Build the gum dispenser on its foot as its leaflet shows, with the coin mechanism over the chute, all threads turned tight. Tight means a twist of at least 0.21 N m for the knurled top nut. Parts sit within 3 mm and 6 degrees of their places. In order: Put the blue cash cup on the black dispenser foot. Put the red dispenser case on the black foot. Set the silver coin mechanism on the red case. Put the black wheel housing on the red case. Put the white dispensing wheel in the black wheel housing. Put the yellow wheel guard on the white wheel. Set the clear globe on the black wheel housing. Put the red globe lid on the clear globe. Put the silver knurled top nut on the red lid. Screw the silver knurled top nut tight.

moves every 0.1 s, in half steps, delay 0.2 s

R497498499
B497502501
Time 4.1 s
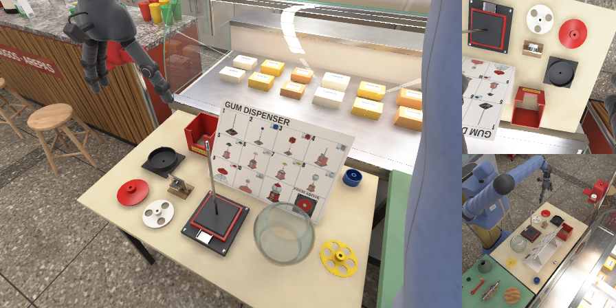C548 R443569367500600499405500532152t500408677i515590678m485590678e542465317

B488508504
B477515507
B466522511
B457527514
R494498496 B452530515
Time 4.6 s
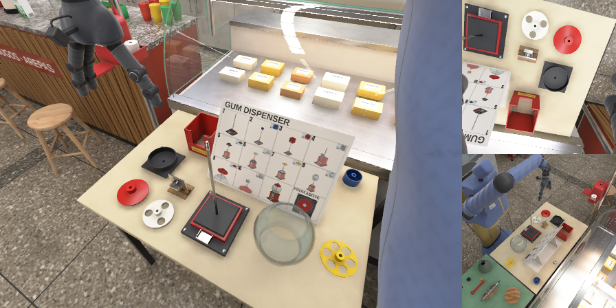C548 R435569362499600499405500531152t500408677i515590678m485590678e536465314

B448533516
B449532516
B452531515
B458527514
B466522511
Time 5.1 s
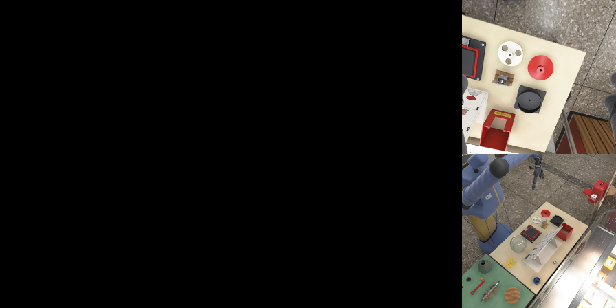C548 R405569342500600499403500526152t500408677i515590678m485590678e507465298

B477515507
B489507503
hold
hold
hold
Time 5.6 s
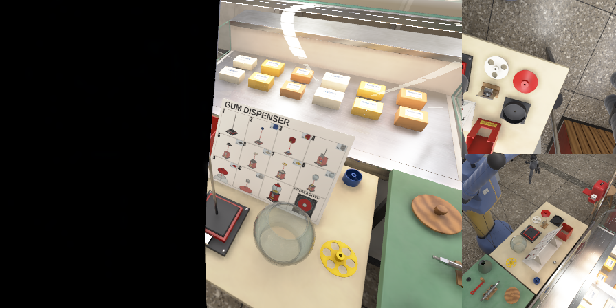C548 R386569328500600499403500522152t500408677i515590678m485590678e490466289

hold
hold
hold
hold
R508496499t500502500i500498500m500498500
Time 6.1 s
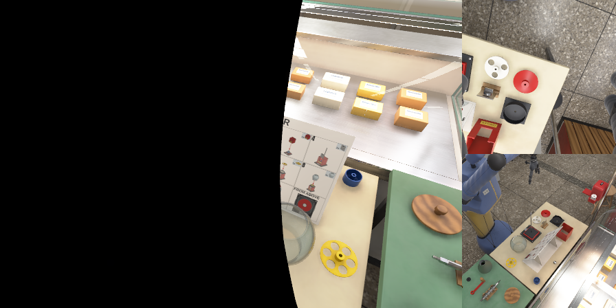C548 R387569328500600499403500522152t500408677i515590678m485590678e490465288

R520494497502498499500t500511500i500489500m500489500
R539490495t500512500i500488500m500488500
R555486494502496499500t500510499i500489499m500489499
R576480495504494499500t500508499i500490499m500490499e569486474
R593478494504492499500t500506500i500489500m500489500e581482466
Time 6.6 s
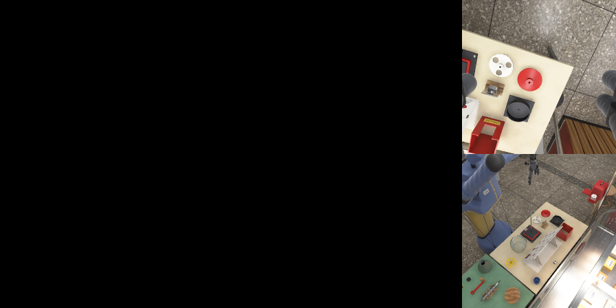C548 R394568328500600500402500521137t500419677i515579679m485579679e495465287

R603476492504492499500t500506500i500488500m500488500e590486461
R606474494504492499500t500506500i500488500m500488500e590484453
R606474496504492499500t500507500i500488500m500488500e577466427
R606474496505492496500t500508500i500488500m500488500e574466420
R606474494505494496500t500509500i500488500m500488500e579482433
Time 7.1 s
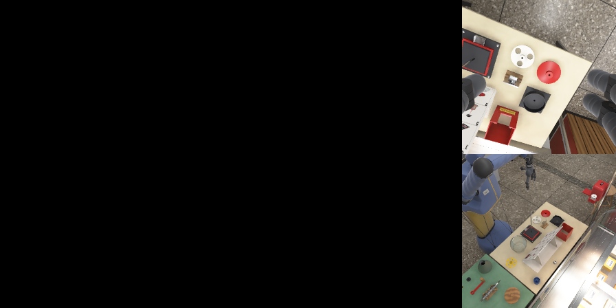C548 R417563327500600504401499515112t500429677i515563678m485563678e518461277

R606476496504494499500t500509500i500495500m500495500e582496443
R607478497504492499500t500509500i500495500m500495500e582500443
R605486498503492497500t500510500i500497500m500497500e577506446
R603496499505492496500t500510500i500497500m500497500e574512451
R601506504506492498500t500502500i500496500m500496500e574520458
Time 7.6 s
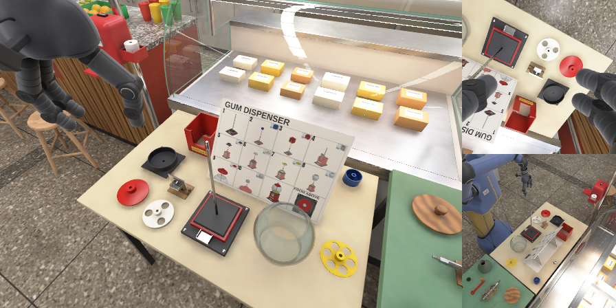C548 R450557327499600509400499507084t500443677i515550678m485550678e540456258

R598520509506494498500t500510499i500489499m500489499e573526467
R597532511504494499500t500503500i500498500m500498500e571534474
R596544514504492499500t500502500i500502500m500502500e570540476
R596548514506492498500
R596546514506492498500
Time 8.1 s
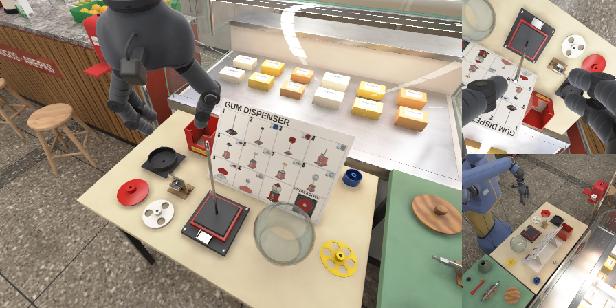C548 R478562329499599513400499499067t500453676i515542678m485542678e561462247

R596548514506492498500i500502500m500502500e568548475
R596548514506492498500e562546472
R594546515506494498500e566554476
R594548515506494498500e571568478
R596548516506492498500
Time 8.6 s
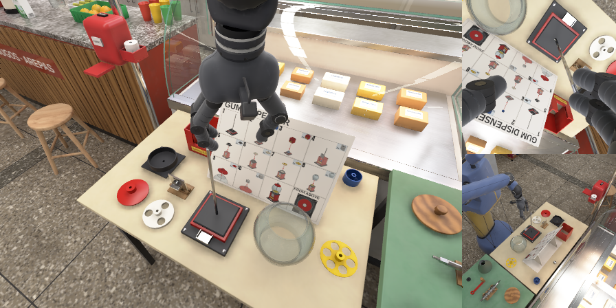C548 R505576333497598517400499491072t500452677i515547678m485547678e579474239

R598548515506492498500
R596546514506492498500e554558467
R594548515506494498500e550556466
R594548516506494498500e548556467
R594546515506492500500e545558466
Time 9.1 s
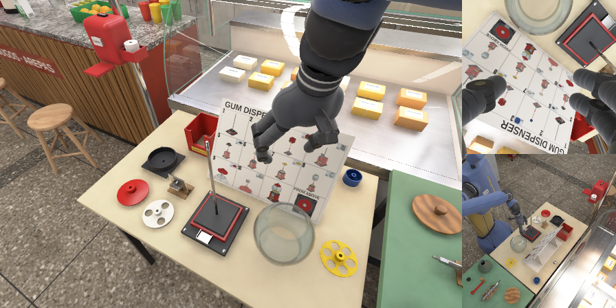C548 R532590337496598521401499484072t500452677i515547678m485547678e596491232

R596548514506492500500e545564466
R596548514506494500500e545572470
R594546516506494500500e545584476
R596548516506492500500e543588477
R596548516506492500500
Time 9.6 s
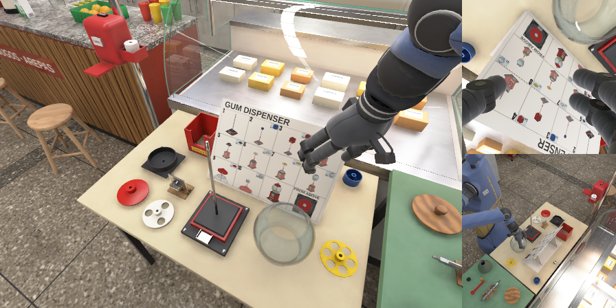C548 R555602342493597525403499478072t500452677i515547678m485547678e608507223

R596546514506492498500
R596546514506492498500e525566481
R594546515504494501500
R594548516504494501500
R589548520506494500500
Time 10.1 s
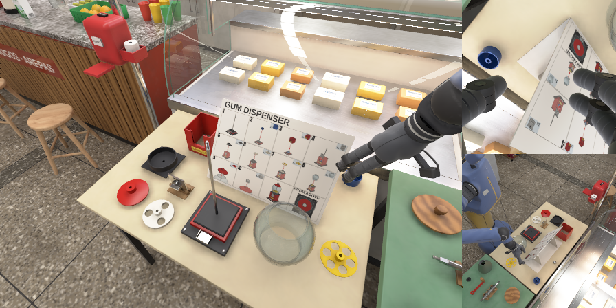C548 R584617347490595528405499469072t500452677i515547678m485547678e617526217

R580552525506492500500
R565554535506492500500
R550558546506494500500e496516537
R533562559506494500500
R519564568506494500500
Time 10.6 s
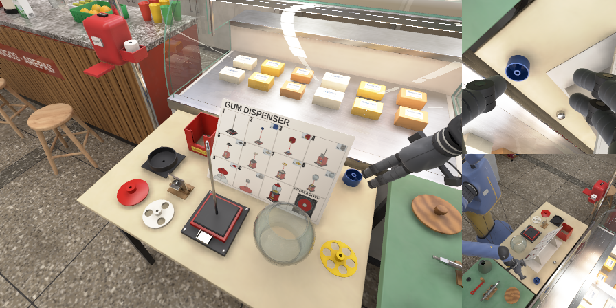C548 R605630353486594531407499463072t500452677i515547678m485547678e619535218

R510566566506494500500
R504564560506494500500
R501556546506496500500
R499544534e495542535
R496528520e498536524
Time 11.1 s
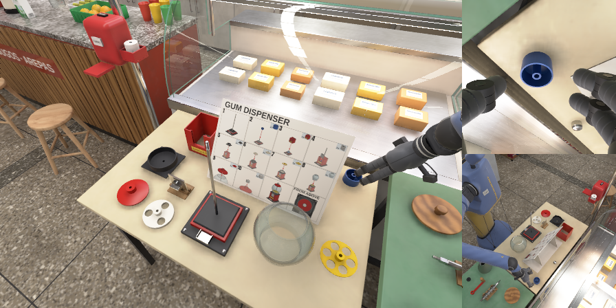C548 R612651371483593533410499457072t500452677i515547678m485547678e616540234

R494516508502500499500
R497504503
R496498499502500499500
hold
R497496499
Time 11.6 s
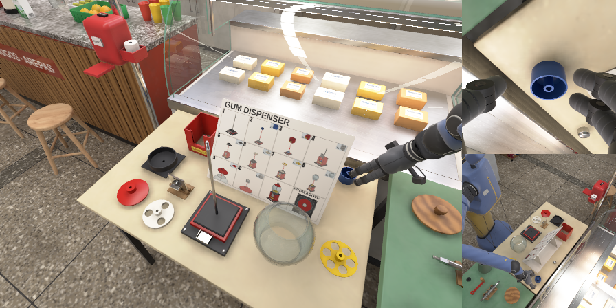C548 R612657375483592535410500456072t500452677i515547678m485547678e615546239

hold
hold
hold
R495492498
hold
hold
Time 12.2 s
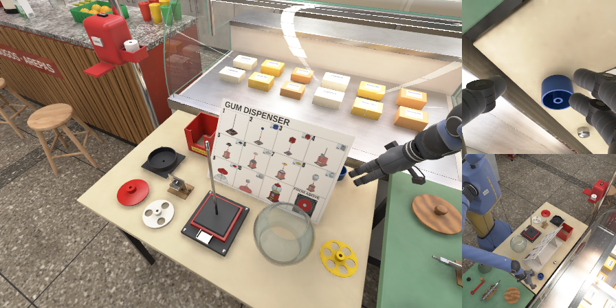C548 R612657375483592535410500456072t500452677i515547678m485547678e615546238

hold
R489496504
R478496510
R462496519500498500500
R452496527
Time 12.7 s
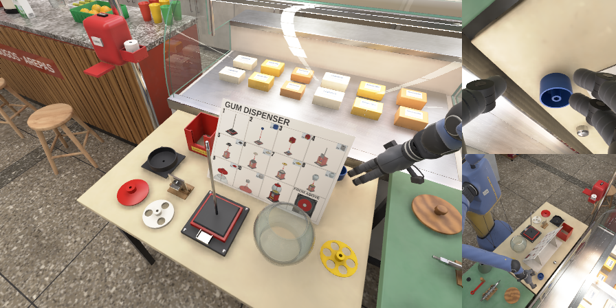C548 R611657375483592535410500456072t500452677i515547678m485547678e615546239

R449502530
R455510530
R467524526
R476536523e486518534
R485542518
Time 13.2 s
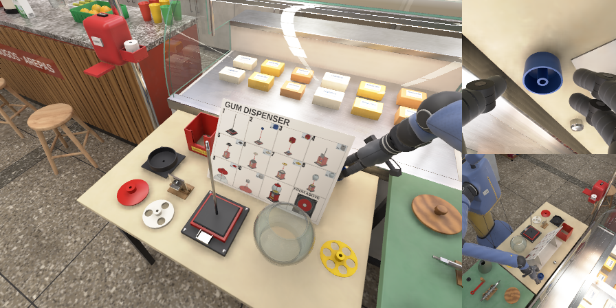C548 R599659383482592535410500456072t500452677i515547678m485547678e612546246

R490536514
R492524509
R495512504502500499500
R498502501
hold
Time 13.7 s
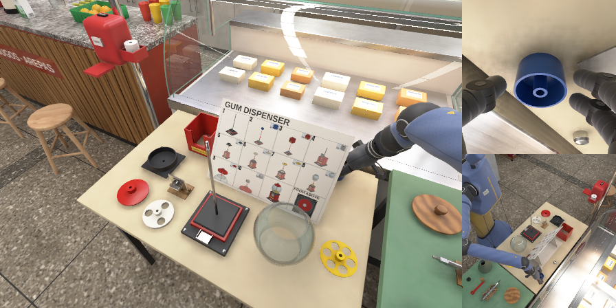C548 R596668387482592534410499455072t500452677i515547678m485547678e610551253

hold
Rt500505500i500495500m500495500
hold
Rt500505500i500495500m500495500
Rt500505500i500495500m500495500
Rt500505500i500495500m500495500
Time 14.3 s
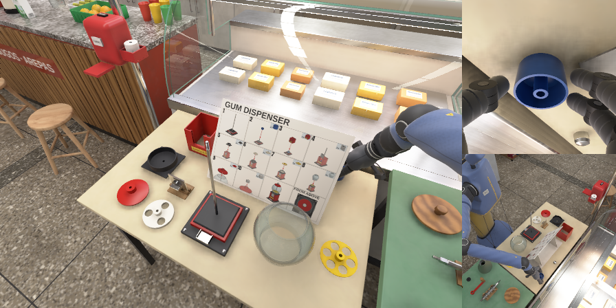C548 R596669388482592535410500455065t500456677i515543678m485543678e610551253

Rt500505500i500495500m500495500
Rt500505500i500495500m500495500
Rt500505500i500495500m500495500
Rt500500499i500501500m500495500
Rt500502500i500499500m500499500
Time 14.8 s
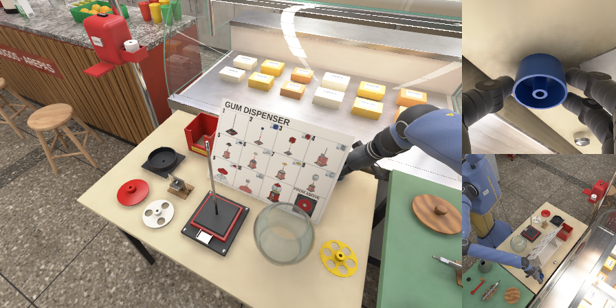C548 R596669388482592535410500455053t500462677i515538678m485537678e610551253

Rt500507498i500495499m500496499
Rt500513497i500491498m500493498
Rt500513497i500490498m500491498
hold
hold
